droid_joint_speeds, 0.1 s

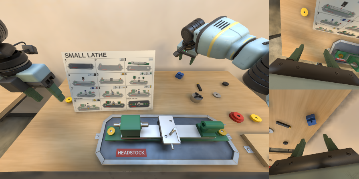R joints 126 23 -99 46 73 -82 -108, 745 -332 145, 34 -34 -88, 74 67 2, 62. L joints 139 65 -90 123 108 -101 -120, 397 298 192, 1 0 -100, 1 -100 0, 69. Torso joints 396. Base. Head 0 46. Camera 198 0 441, 69 0 -72, 0 -100 0

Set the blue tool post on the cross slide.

[-0.36, -0.13, -0.04, -0.30, -0.20, 0.35, -0.11, 0.44, 0.00, 0.00, 0.00, 0.00, 0.00, 0.00, -0.01, 0.38, 0.000, 0.000, 0.000, 0.00, 0.00, 0.00]
